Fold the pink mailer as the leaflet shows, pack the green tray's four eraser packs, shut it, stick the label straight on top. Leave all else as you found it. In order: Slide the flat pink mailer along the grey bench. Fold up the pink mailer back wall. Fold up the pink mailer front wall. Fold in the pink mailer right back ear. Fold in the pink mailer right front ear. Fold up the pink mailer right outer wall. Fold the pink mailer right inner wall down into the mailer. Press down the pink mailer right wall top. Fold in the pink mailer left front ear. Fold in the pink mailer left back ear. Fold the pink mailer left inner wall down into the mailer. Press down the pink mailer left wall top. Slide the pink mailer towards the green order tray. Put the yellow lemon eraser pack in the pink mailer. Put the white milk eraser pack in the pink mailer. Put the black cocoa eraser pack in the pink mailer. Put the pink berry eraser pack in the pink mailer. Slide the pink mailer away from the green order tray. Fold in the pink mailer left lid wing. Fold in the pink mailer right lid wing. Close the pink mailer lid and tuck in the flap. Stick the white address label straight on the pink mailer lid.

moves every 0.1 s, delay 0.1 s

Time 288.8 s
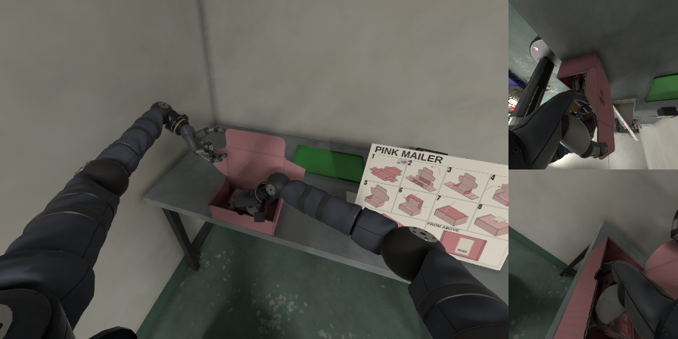C541 R491647355500600505407498537077t515501625i523593626m506593625r490540566l479539560e570587292 L472593391599493491498410543069t515495624i524411625m507411626r490460566l479461559e416575325 E517541

L509502493516499498500
R502508500 L504502496519498498500
Rt501506501i500498500m500497500r500500499l500500499 L501502498519497498500
Rt501510501i500496500m500495500r500500497l501500497 L500502497519497498500
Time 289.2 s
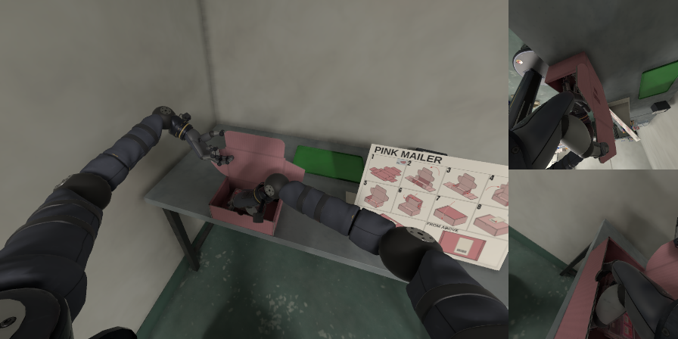C541 R490647355501600506407499537079t514499624i523593626m506593625r490540566l479539560e570588292 L477593388599492491495403525070t516496624i523411625m507411626r490460566l479461559e407580320 E517541

Rm500496500 L500502495520497499500t497498500i502501500m500501500
Rt501509501r500500497 L501503497520497499500t495498500
Rt501507501i500498501m500499500r500500497l500500498 L501504499521498498500t493498500
R502508501500500501500t502506500i500499500m500501500l500500498 L502506500521498498500t492497500
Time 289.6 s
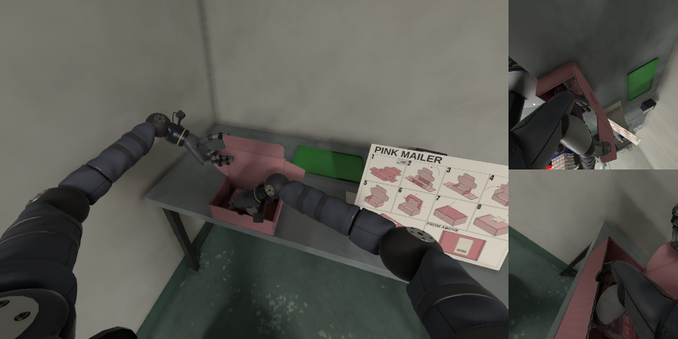C541 R490647355501600506407499537076t514500624i523592625m506590625r490540563l479539557e570588293 L477594385599492492492401494070t521497624i520411625m507411626r490460566l479461559e398583313 E517541

Rt502505500r500501498l500501499 L502508499521498499500t491497500i505500501
Rt501504500m500502500r500501500 L501513497521499499500t490497500
Rt501503501i501500500l500500501 L500519495519499499500t490497500i506497500
Rr500500502 L501526498t490497500i506494500e494508489
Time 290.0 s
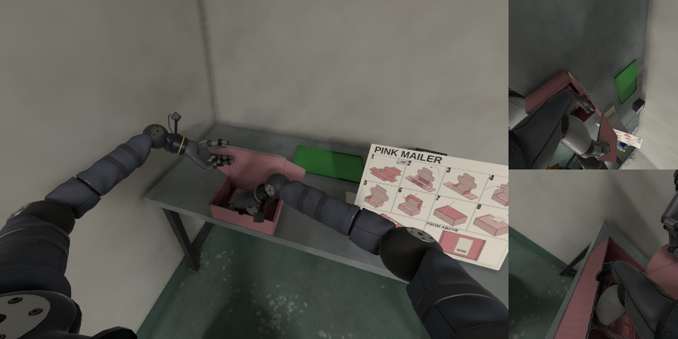C541 R490647356501600506407499537077t514499624i523592625m506590625r490541561l479540555e570588293 L477597383599492491489407466067t518496624i521417626m507412626r490460566l479461559e393586306 E517541

Rl500500502 L501532502502500501500i506492499e501508497
R502508500m500501500r500500502 L501533504496501501500i505491499
Rt502502500 L500532505493501502500i504490499m500499500
Rr500500501l500500501 L499521504t497494500i503490499
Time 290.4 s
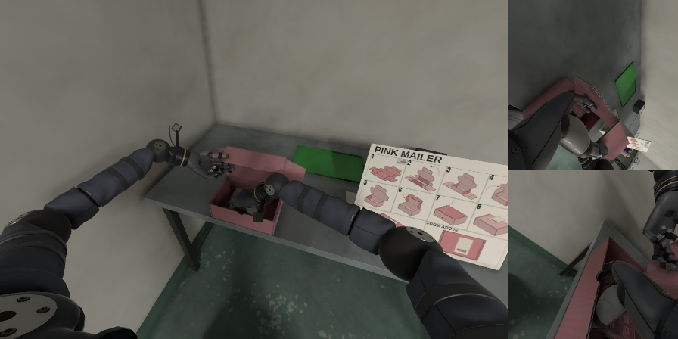C541 R490647356501600506407499537077t513500624i524592625m506591625r490541563l479540557e570587293 L477607383599492490489409460069t512498624i526416626m507412626r490460566l479461559e392589304 E517541

Rr500500501 L499508503497500501500t499496500i502488499m500496500
L500490502494500501500t501497500i502489499
L500476503491500501500t501500500i501488498m500495500
L495469504489501501500t502501500i500493499
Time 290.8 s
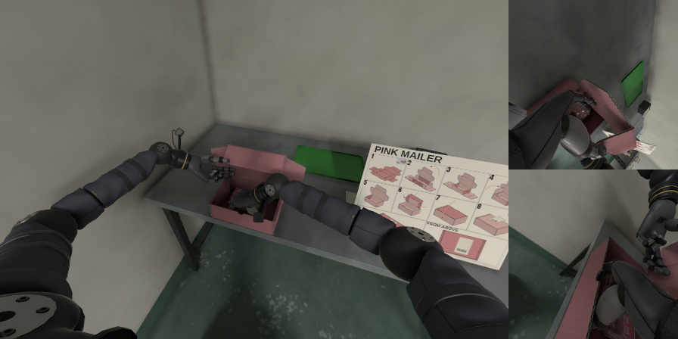C541 R490647355501600506407499537078t514499624i524592625m506592625r490541564l478540558e570587293 L477609383599493490490406467076t510497624i528405625m507409626r490460566l479461559e393589305 E517541

R501508500l501500501 L485471506489501500500t503503500i498499500m500497499
Rr500500501 L469480512490501499500t503503500i496504501
L459490517491501499500t503503500i496506501m499499500
L471497513494501499500
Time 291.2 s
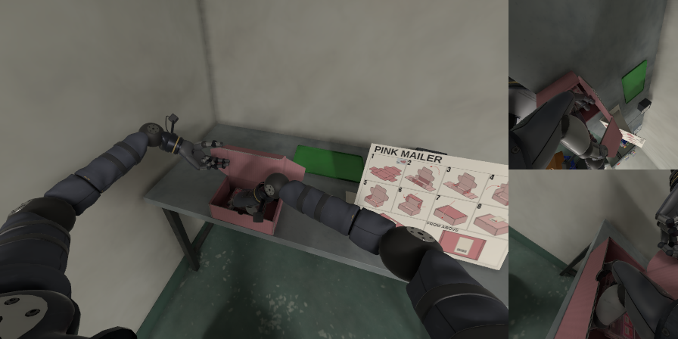C541 R490647355501600506407499537078t514499624i524592625m506592625r490541564l479540558e569587292 L473598384599492490490403479082t513499624i527399624m507405625r490460566l479461559e393584308 E517541

hold
hold
hold
R502508500
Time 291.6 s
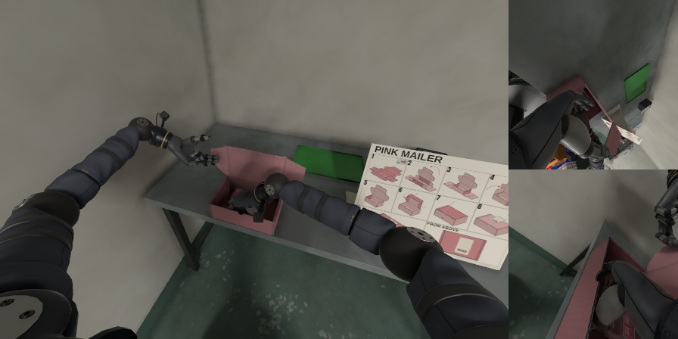C541 R490647355501600506407499537078t514499624i524592625m506592625r490541565l479540559e570588292 L463596388599490490489402486082t515501624i524404625m506404625r490460566l479461559e395582310 E517541

hold
L500502502
L500503503
hold
hold
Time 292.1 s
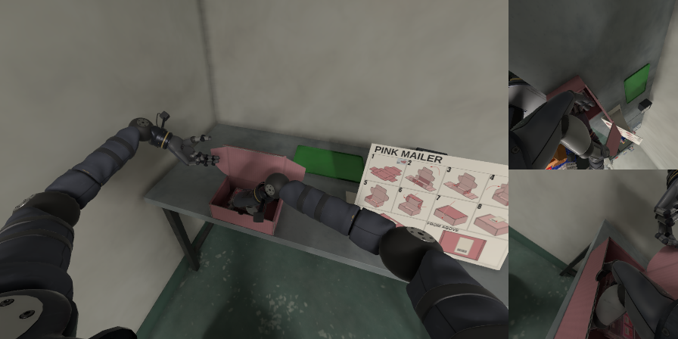C541 R490647355501600506407499537078t514499624i524592625m506592625r490541565l479540559e570588292 L463597388599490490489402486082t515501624i524404625m506404625r490460566l479461559e395583310 E517541

hold
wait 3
L494503500507500502500t500499500i500502500m500502500
L488505498515500504500t500497500i500504500m500503500
L485506496518499504500t500493501i500504501
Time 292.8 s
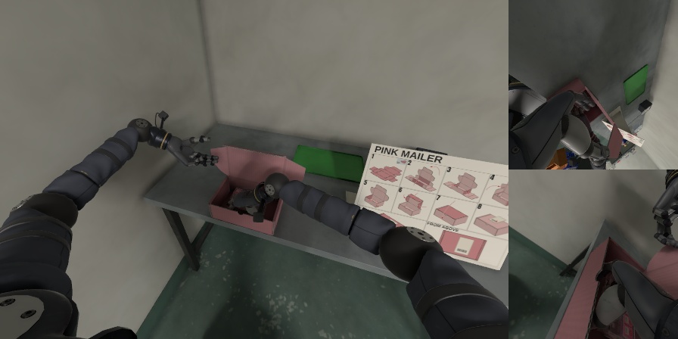C541 R490647355501600505407499537078t514499624i524592625m506592625r490541565l479540559e570587292 L461598388599493490491403479081t515501624i524405625m506405625r490460566l479461559e394583309 E517541

L486506496518499504500t500497500i500504500m500503500
L486506497518499504500t500495500i500504500e482495482
L487506498518500504500t500490500i500506500m500505500r500500498l500500498e484494483
L487507498518500504500t500497500i500502500m500502500r499500500l500500501
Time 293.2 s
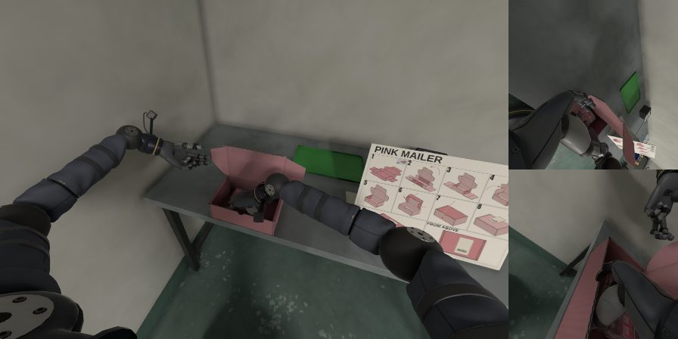C541 R490647355501600505407499537078t514499624i524592625m506592625r490541565l479540559e570588292 L455600386599502490497412453071t515495625i523411625m506409625r490460566l479461559e386582302 E517541

L487507499518499504500t500491500i500506500m500506499r500500498l500500499
L489507502518499504500t500503500i501500500m500502500r500500501l500500501
L491507505518500504500t500502500i500501500m501503500
L493507509518500503500
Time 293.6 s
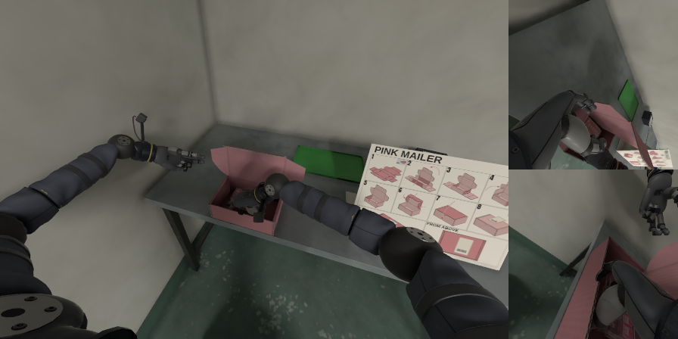C541 R490647355501600506407499537078t514499624i524592625m506592625r490541565l479540559e570588292 L450603386599510492502428431061t515490625i524415625m506413625r490460565l479461559e381581295 E517541

L495508513518500503500m501500500
L496508515517500503500t500495500i500503500m500502500
L497508515517500503500t500498500m500503500
L497509516518500503500t500495500i500503500
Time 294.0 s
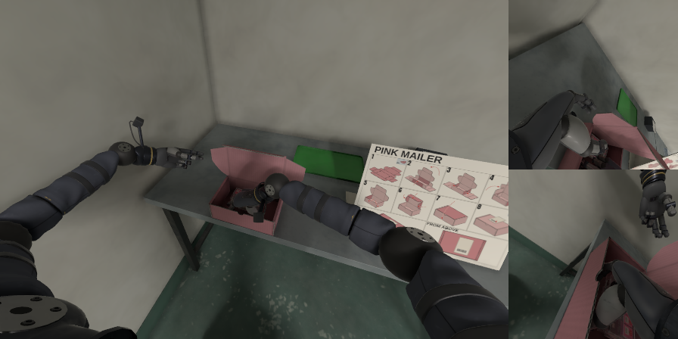C541 R490647355501600506407499537078t514499624i524592625m506592625r490541565l479540559e570588292 L448606391598517495505449414060t515490625i524416625m507415625r490460566l478461559e382584294 E517541

L498508517518500503500t501486499i500508500m499508499r500500497l500500498
L498508518518500503500t500499500i500501500m500501500r500500501l501500500
L500508520518501504500t500492499i500506500m500506500r500500499l501500499
L505507528517502503500t499505500i500499500m500500501r500500502l500500501
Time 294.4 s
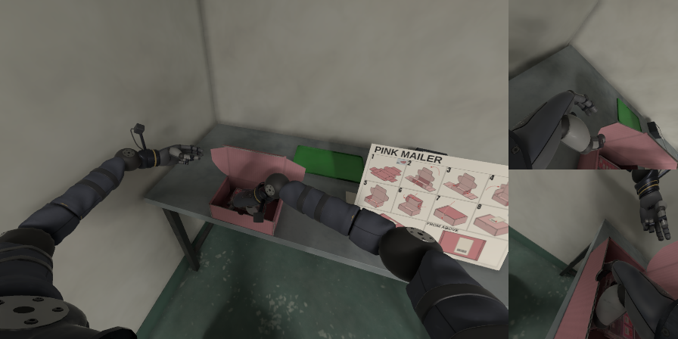C541 R490647355501600506407499537078t514499624i524592625m506592625r490541565l479540559e570588292 L447610398598522500506474404048t515483625i524421625m506420625r490460565l479461559e387592295 E517541

L512504535515504503500t500501500l500500501
L521502533512508503500t500503500i500499500m500499500
L528500527509512502500i500501500m500501500
L532500516506516502500
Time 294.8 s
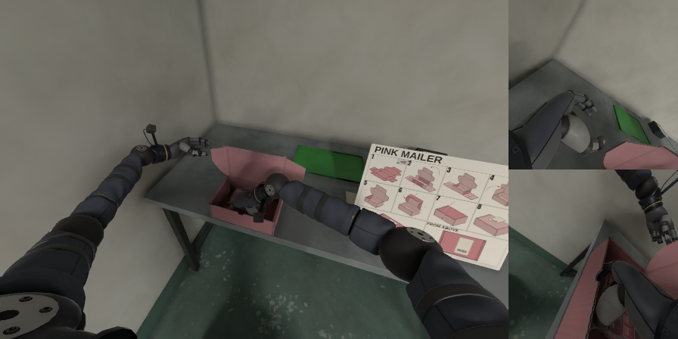C541 R490647355501600505407499537078t514499624i524592625m506592625r490541565l479540559e570588292 L453611411597526496497495400048t515484624i524421625m506421625r490460566l479461560e402598307 E517541

L533499506504517501500t500499500
L523499491502516501500t500499500
L511501479501514500500t500499500
L497502472500510500500t500501500
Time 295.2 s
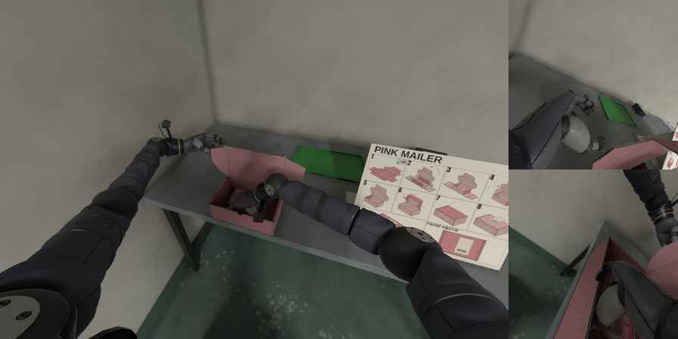C541 R490647355501600505407499537078t514499624i524592625m506592625r490541565l479540559e569588292 L464610411593527476475500403047t515484624i524422625m506422626r490460566l479461560e418591320 E517541

L490503470499506499500e471514478
L490502468499503499500
L494501467t500505500i500497500m500497500
L503502471t500506500
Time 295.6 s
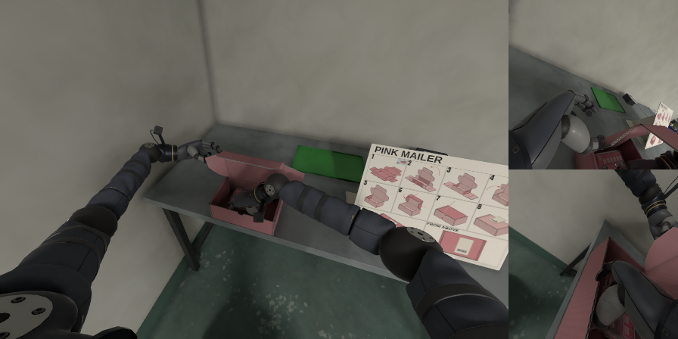C541 R490647355501600505407499537078t514499624i524592625m506592625r490541565l479540559e570588292 L462611395590527467465500406045t515482624i524422625m506422626r490460566l479461560e408597312 E517541

L512503476t500508500
L522500486t501509501
L528496494t501503501m500501500
L528494498t501495500i500502500m500503499r500500499l500500499
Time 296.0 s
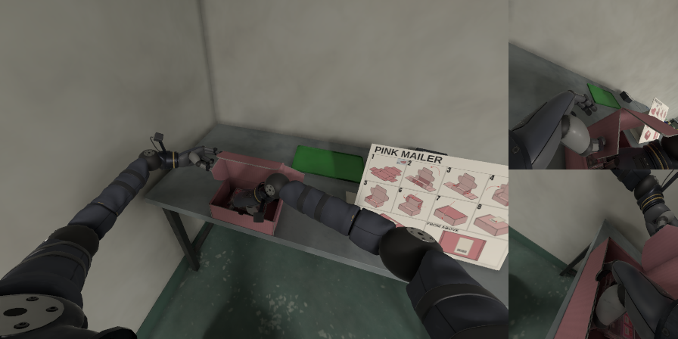C541 R490647355501600506407499537078t514499624i524592625m506592625r490541565l479540559e570588292 L468610387590526467465500406053t514487624i524419625m506419626r490460566l479461560e400601303 E517541

L524493498t501486499i500505500m500506499r500500497l500500498
L517494499t502477496i499511499m500510498l501500497
L511495500t502477494i499512498m500511497r500500497
L508496501t503478494i499512498m500512497r500500497l501499497
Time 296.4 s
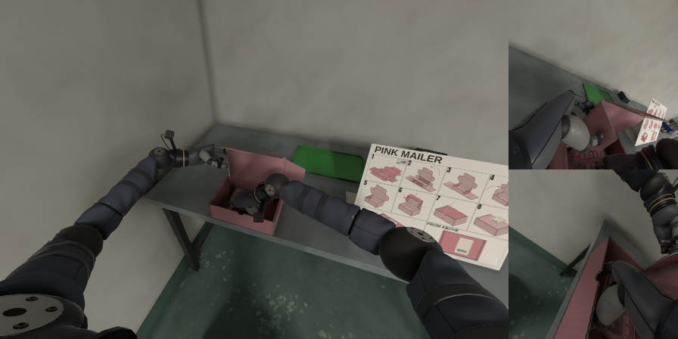C541 R490647355501600506407499537078t514499624i524592625m506592625r490541565l479540559e570588292 L476607386590526466465500406031t515472623i523426625m506426624r490460564l479461557e402602303 E517541

L507496501t502489497m500508498r500500497
L507496501500499500500t501491498i500510498m499510498r500500497l500500498
L506496502t501491498i500510498m499510498r500500497l500500498
L505496502500499500500t502489497i499510498m500510498l500500498
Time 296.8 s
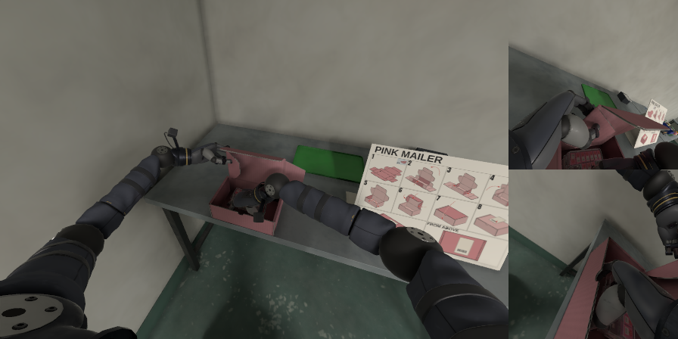C541 R490647355501600505407499537078t514499624i524592625m506592625r490541565l479540559e570588292 L479606386591527467466500406011t515460620i523435624m506434622r490460561l479460555e402602304 E517541

L504496503t503488496r500499498l500499498
L502497503500499501500m500506499r500499498l500499498
R502508499 L502497503500498501500t504485494i500508498m499509498
L503497503m499510497r499499499l500499499
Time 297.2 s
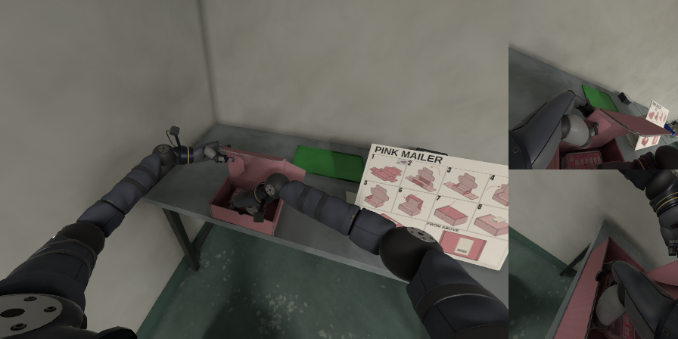C541 R490647355501600505407499537078t514499624i524592625m506592625r490541565l479540559e570588292 L480605387591527468467499405002t514457620i522440623m506439622r490459557l478459552e403602304 E517541

L504497502t504484493i499510497m500511496
Lt504486495i499508498m500509497r500499499
Lt503489497i499506499m500508498r500499499
Lt503493498i500504499m500505498
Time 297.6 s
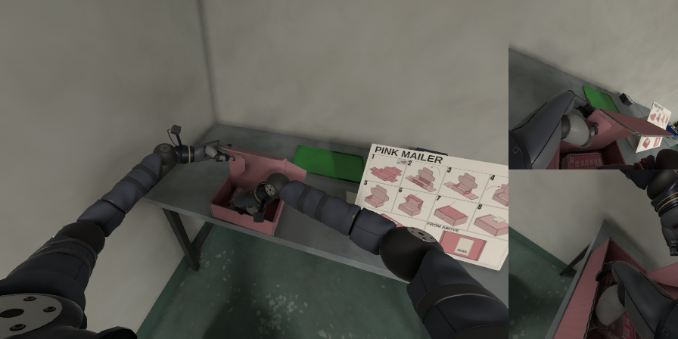C541 R490647355501600506407499537079t514498624i524592625m506592625r490541565l479540559e570587292 L481605387591528469468499405001t514457621i523441624m506441624r490458557l478458551e403601304 E517541

Lt503497499i500502499m500504498r500499499
hold
L503499503500502499500t503491497i499504499m500507497
L504500504500503498500t504484494i499508498m500509496
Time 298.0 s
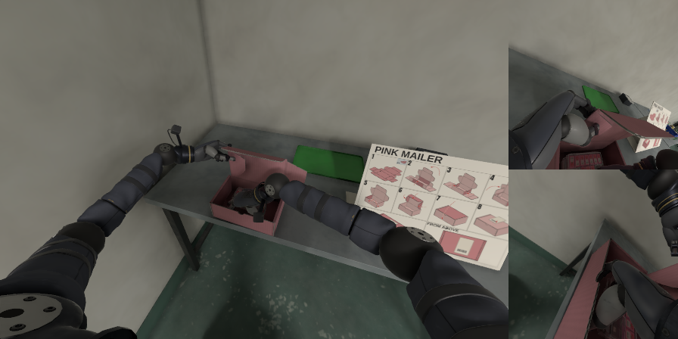C541 R490647355501600506407499537079t514498624i524593625m506592625r490541565l479540559e570587292 L481604387591528469468500405003t514459622i523441624m506440624r490457556l478458551e403601305 E517541

L504500503500503499500t505477489i498511496m499512494
Lt505477488i499511495m499512494
Lt505475488i498513495m499515494
Lt506476488m500515493
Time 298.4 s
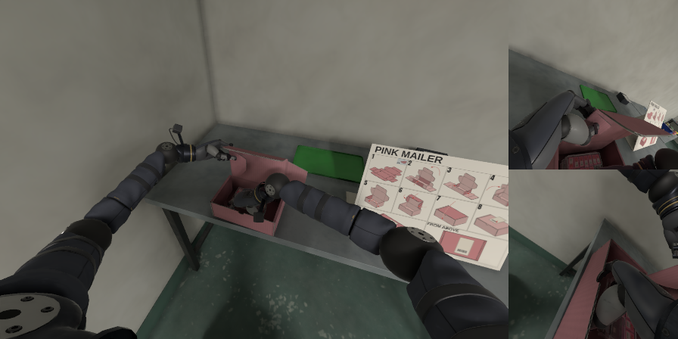C541 R490647355501600506407499537079t514498624i524593625m506592625r490541565l479540559e570587292 L482604388590526466465500406001t513457622i523442624m506441623r490457556l478458551e405601306 E517541

hold
hold
L500500500t505477489i499511495m498513493
L498500500t504484493i499508497m498509496
L497500500t501495498i500503499m499503499
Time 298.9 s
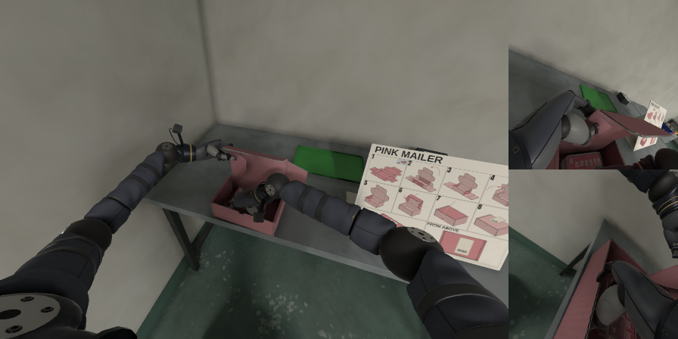C541 R491647355501600506407499537079t514498624i524592625m506592625r490541565l479540559e570587292 L482604388590526466465500406001t514458622i523442624m508442624r490457556l478458551e405601306 E517541

L496499501t500501500i499499500m501500500
L494500502t500502500i500498500m501498500
L491501502t500499500i499500500m500500499
R501508499 L489502502t500499499i500499500m500499499
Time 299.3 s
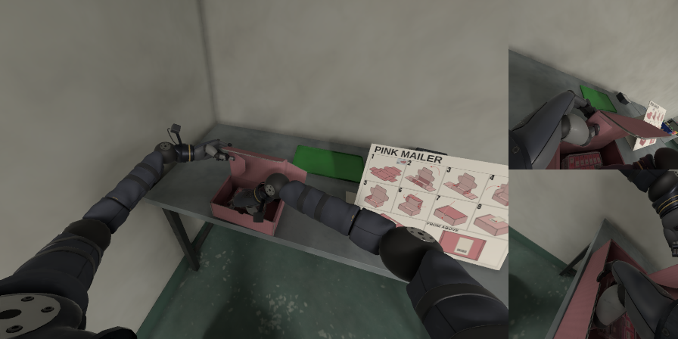C541 R490647355501600506407499537079t514498624i524593625m506593625r490541565l479540559e570588292 L480604388590526466465500406006t513461623i523440624m508440625r490457556l478458551e405601306 E517541

L486503504t501503499i500497499m500497499r500500501e495496499
L474505508t501510500i501491500m499493500r500503503l500500503e495493502
L463506511t502513501i501490500m499492500r500502506l500501504
L472504508t501509502i501494501m498496501r500501504l501503504
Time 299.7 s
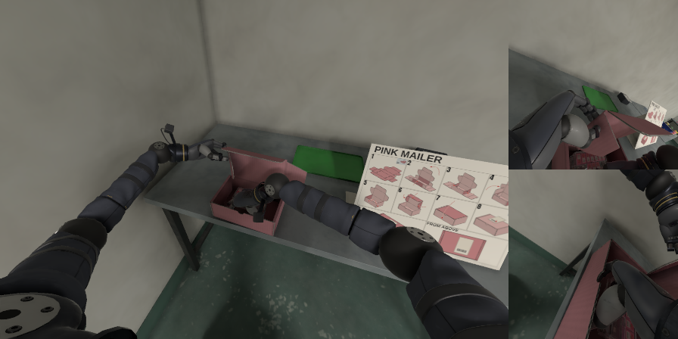C541 R490647355501600506407499537079t514498624i524593625m506593625r490541565l479540559e570588292 L473605390590527466465500406015t514465622i523436624m508435624r490458557l478458552e403600307 E517541

L490502503i500501501m499500501r500500506l501502504
L501501501500501500500l500500503
Lr500500504l500500503
hold
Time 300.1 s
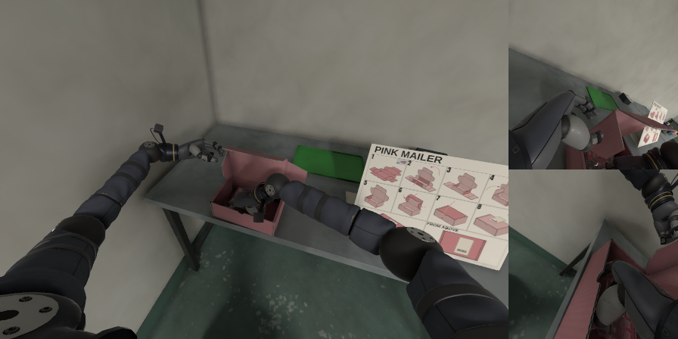C541 R490647355501600506407499537079t514498624i524593625m506592625r490541565l479540559e570588292 L466606391590526466464500407028t515474624i523431626m506432625r490460564l479461557e403598307 E517541

hold
hold
Ll500500501
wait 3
Re499514494
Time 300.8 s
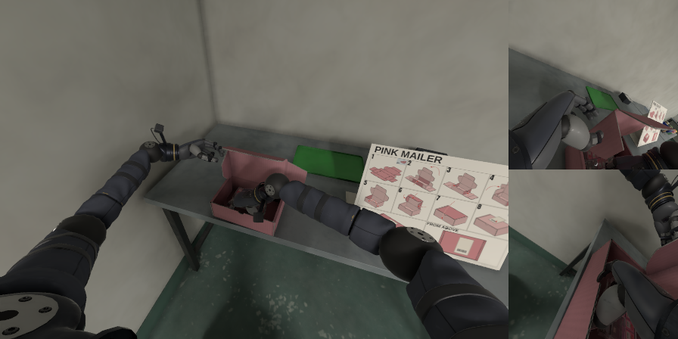C541 R490647355501600506407499537079t514498624i524593625m506592625r490541565l479540559e570588292 L466606391590526465464500407027t515474624i523432626m506432625r490460566l478461560e403598307 E517541

Re497523490
Re495526488
Re494525487
Re494521489
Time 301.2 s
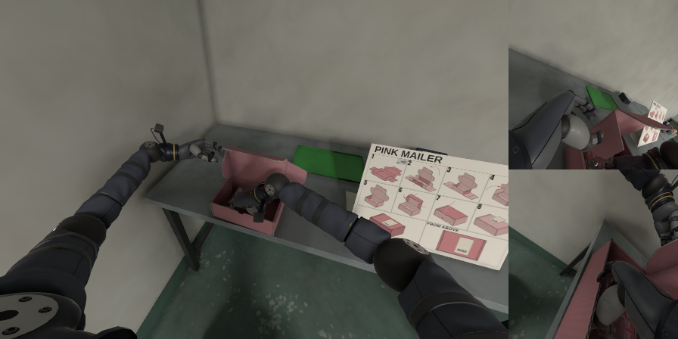C541 R490647355501600506407499537079t514498624i524593625m506592625r490541565l479540559e568593290 L466606391590526465464500407027t515474624i523432626m506432625r490460566l478461560e403598307 E517541

hold
hold
R507487501504501501500e517491501 L498502495506504503500t500502500i500498500m500498500
R511466502506502501500e527483503 L496504489512509505500t500504500i500496500m500497500
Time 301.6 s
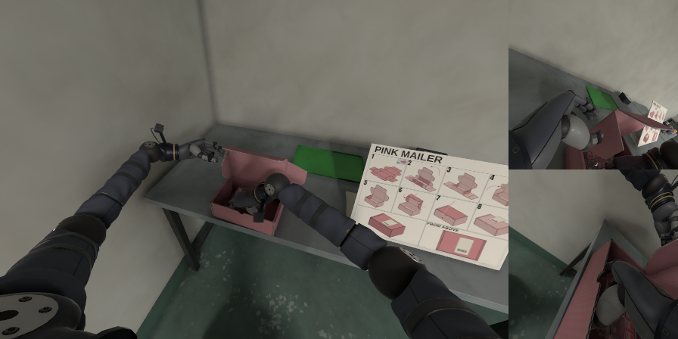C541 R491647355501600506407499537078t514499624i524593625m506592625r490541565l479540559e566598288 L466606391590527465464501407027t515474624i523432626m506432625r490460566l478461560e403598307 E517541

R502450500505503502500e519478507 L496504485514511506500m500497500
R492449494501504502500t500502500i500499500r500499501l500499501 L497503483514511507500t500503500i500497500m500497500
R499457494498508504500t500507500i499497500m500497500r499500500l500499500 L495502483515511507500t500502500i500498500m500497500
R513470496496513507500t500503500r500500501l500500501 L495504484515511507500t500503500i500497500m500496500
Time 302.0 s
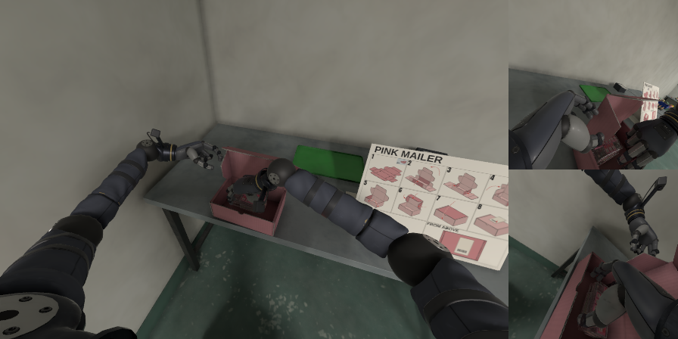C541 R491630355499599512409495541076t515501624i524592625m506592625r491540565l479539559e574590290 L464608385582541460451514414034t515478624i523429626m506429625r490460566l478461560e402598306 E517541

R523483497495516510500t500506500i500497500m500497500r499500500l500500499 L497503484514511507500t500503500i500497500
R525492495495516511500t500501500i500499500m501500500r500500501l500500501 L498503483514511507500t500503500i500497500m500497500
R525495494495515511500t500499500i500499500m500499500 L497503482514511506500t500503500i500497500m500497500
R523494494496515511500t499500500 L495503482514511506500t500504500i500497500m500497500
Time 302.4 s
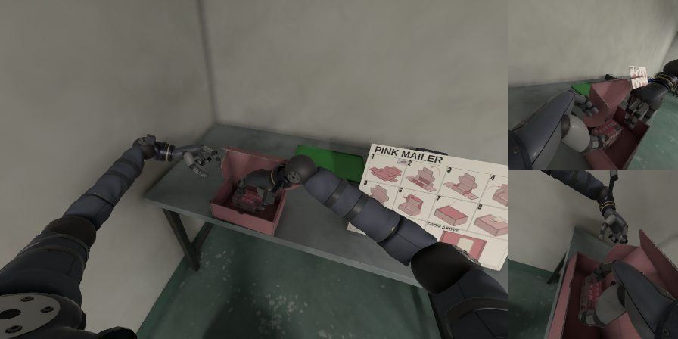C541 R499621352486599506423486562067t515507624i524589625m506589625r490540566l479539560e583591286 L462610377568560458434527430042t515481624i523425626m507424625r490460566l478461560e399597305 E517541

R523495494496515511500i500498500m500498500 L495503482514511506500i500497500m500497500
R524496495496515511500t500502500i500497500m500497500l500500499 L497504482514511507500t501503500i500497500m500497500
R525496495496515511500t501505500r500500499 L498503482515511507500t501503500i500497500m500497500
R525495494496515510500t500502500i500498500m500497500 L500503482515511507500t500504500i500497500m500497500
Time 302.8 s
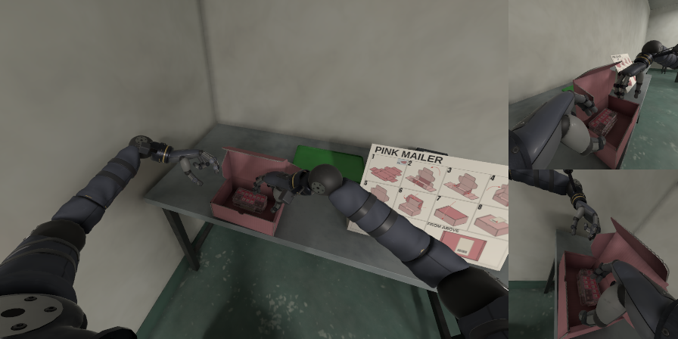C541 R509618350471596505442479579064t515507624i523586625m506587625r490540566l479539560e594596277 L460612370555575463421533448049t515485624i523421626m507420625r490460566l478461560e396596302 E517541

R524495494495515510500t500505500i500497500 L504503482514511507500i500497500m500497500
R524495495495515511500t500500501i500499500m500499500 L509503483513511507500t500503500i500497500m500497500
R525496495496515511500t500505500i500498500m500498500 L515504484513511507500t500503500i500497500m500497500
R526496495496515511500t500499500i501500500m500499500r500500501 L520504485514512507500t500504500i500496500m500497500e499498501
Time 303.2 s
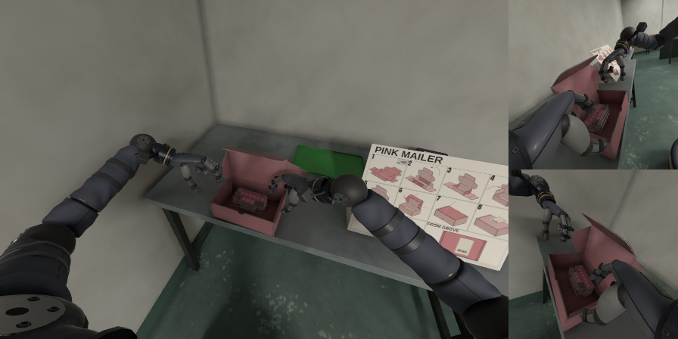C541 R519616348458590507465477591059t515511625i523584625m506585625r490540566l478539559e601601268 L462614362541587472411533469057t515489624i523417626m507417625r490460566l478461560e393595299 E517541

R527495495496515511500t500505499i500497500m500498500r500500499 L523504485514512507500m500497500
R529495497496515511500t500499500m500497500r500500501e514505478 L524504487513511507500t500504500i500497500m500497500
R530496500496515511500t500504500m500498500r500500499e513503479 L528505491513511507500i500497500m500497500
R532497503495515511500t500499500i500498500m500497500r500500501 L531506495513512508500t500504500i500496500m500496500
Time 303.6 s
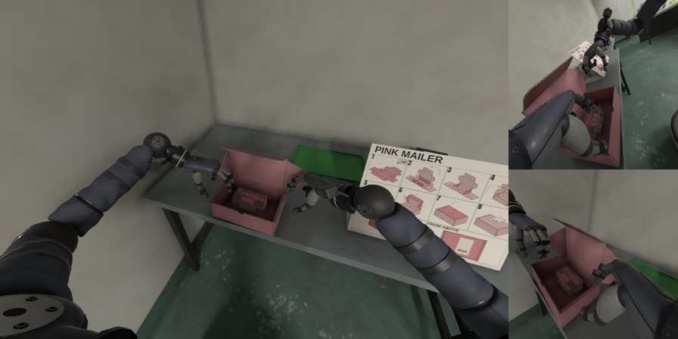C541 R531613346445583513491479597054t515513624i524582625m506582625r490540566l478539559e607605258 L471616357528595485404527491065t515493624i524414626m507413625r490460566l478461560e393595300 E517541

R533496508495515511500t500504500m500499500r500500499 L533508497512512508500
R533495513496515511500t500501500i500498500m500498500r500500501 L533509498512512508500t500504500i500496500m500496500
R528495521496515511500t500504500i500498500m500498500r500500499 L533512497512513508500
R522495530496514512500t499500500i500498500r500500501 L531518495511513508500t500503500i500497500m500497500
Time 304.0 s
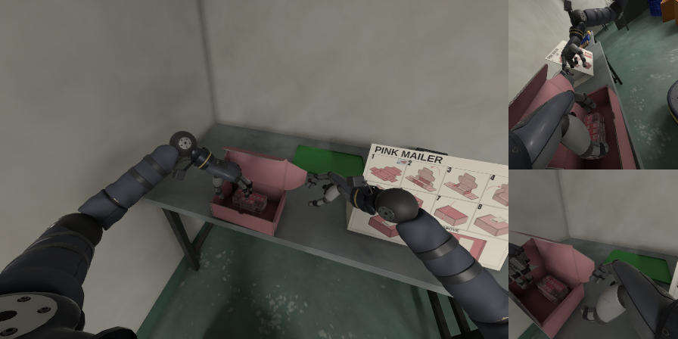C541 R543611350437575520513485598050t515516624i524580625m506581625r490540566l478539559e611606251 L483620356516599497402516511072t515496624i524410626m507410625r490460566l478461560e402597307 E517541

R516496539496513512500t500504500i500498500m500498500r500500499 L520531496506511508500
R512498545497511513500t500499500i500499500m500499500r500500501 L507542499501508506500
R508501545499508514500m500499500 L500544501499504503500
R505504540501505515500 L499539502500501501500
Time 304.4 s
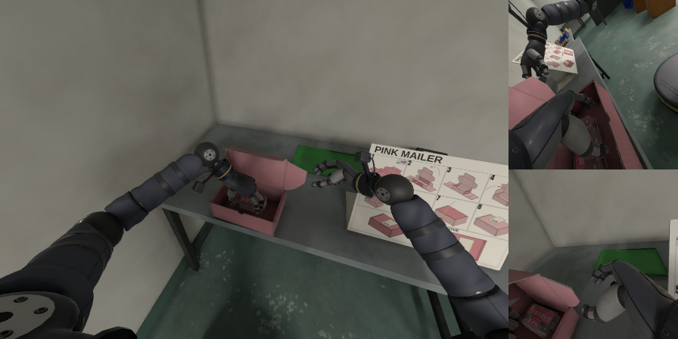C541 R551609368427562529534496594046t515517624i523578625m506578625r490540566l478539559e605607258 L491635355504600505404503529077t515499624i524407626m507407625r490460566l478461560e410600311 E517541

R497504528504501516500 L499531500
R489504516505498517500 L499524500500501500500
R486504509506497518500 L500517500
R487503506506497517500 L501511500
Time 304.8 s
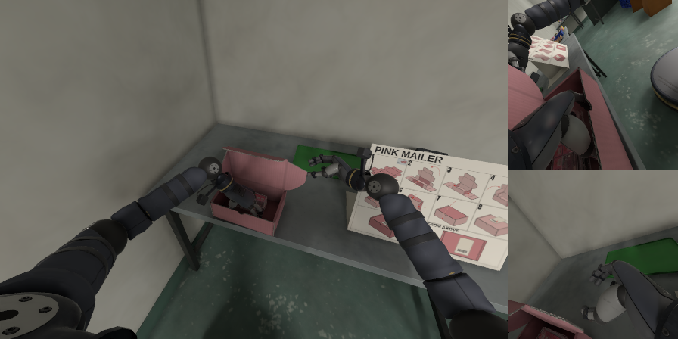C541 R548610379414541532535500594047t515516624i523578625m506578625r490540566l478539559e597609264 L491647356504600504405503530078t515500624i524407626m507407625r490460566l478461560e412605308 E517541

R492502504504498510500 L500510500
L499510501499500500500
Lt500497501
hold
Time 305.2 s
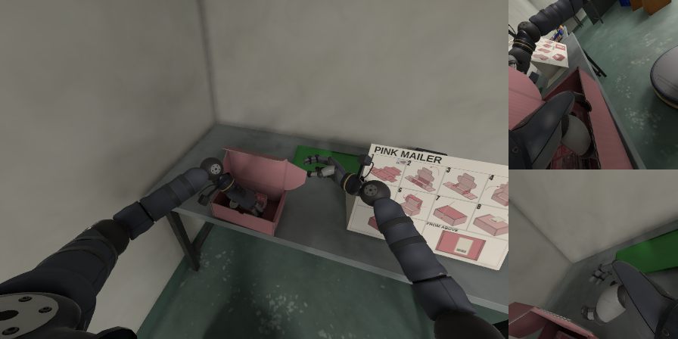C541 R545610381409528531533500595047t515516624i523578625m506578625r490540566l478539559e592612265 L492647356503600505405502530079t515501624i524407626m507407625r490460566l478461560e413605309 E517541

Lt500496500
Lt500495500m499502500
R500502503 Lt500490501i500503500m499504500r500500498l501500498
R500502503 Lt500486501i499506500m500506500r500500497
R500502503 Lt500489501i499505500m500504500l501500497
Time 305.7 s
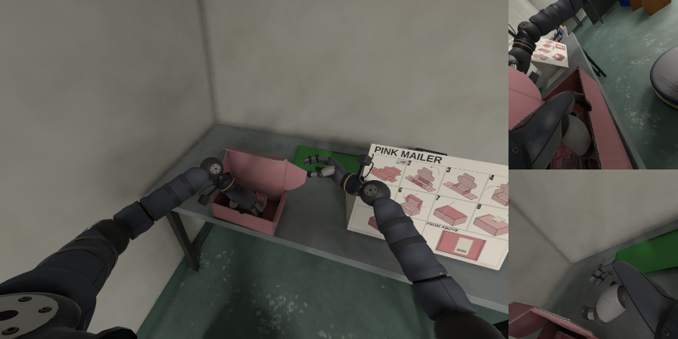C541 R545610381409528531533500595047t515516624i523578625m506578625r490540566l478539559e592612265 L492647357503600505405501530078t515501624i524407625m506409625r490460565l479461559e413605309 E517541

Lt500491501i499504500m500501500r500500497
Lt500493500i500502500r500500497l500500498
R500501502 Lt500494500m500499500l500500498
L499509500t500496500i500501500m500498500r499499499l500499499
Lr500499501
Ll500500501
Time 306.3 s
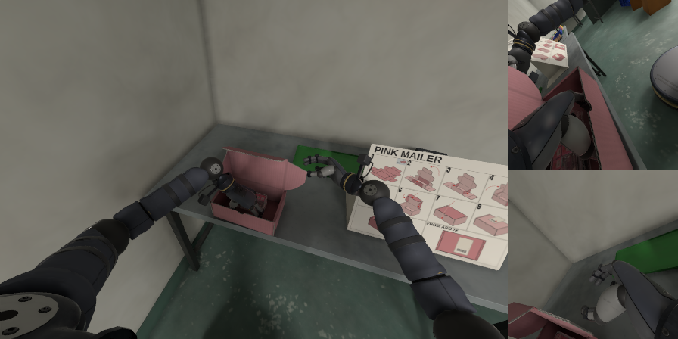C541 R545610381409528531533500595047t515516624i523578625m506578625r490540566l478539559e592612265 L492647356503600505404501530077t516501624i524407625m506410625r490459561l479460555e413605309 E517541

Lt499497501r500500502l500501502
Li500501501r500501502
hold
Lr500500502l500500501
R497502496500500501500 Lm500499500
R493502483500500502500 Lt500496500
R489502473500500502500e510511476 Lt500495500i500501500m500501500r500500499
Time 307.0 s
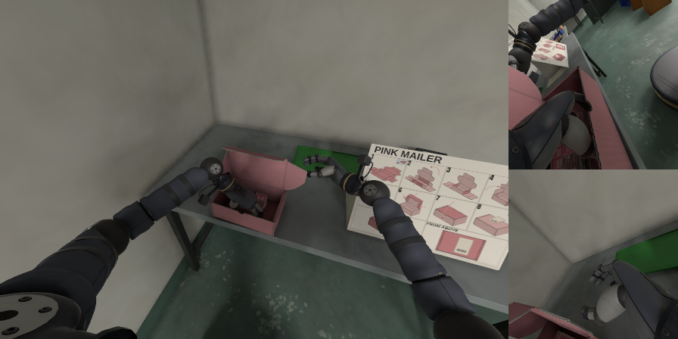C541 R545610380409528531533500595047t515516624i523578625m506578625r490540566l478539559e592613264 L492647356503600505404502529078t516501624i524408626m506408625r490460564l478461558e413605309 E517541

R486501469 Lt500494501l501500499
R483501471t500497500i500502500m500502500 Lt499495501m500501500r500500498
R478503475t500494500 Lt499496501i500501500
R474503486t500491500i500503500m500503500 Lm500499500
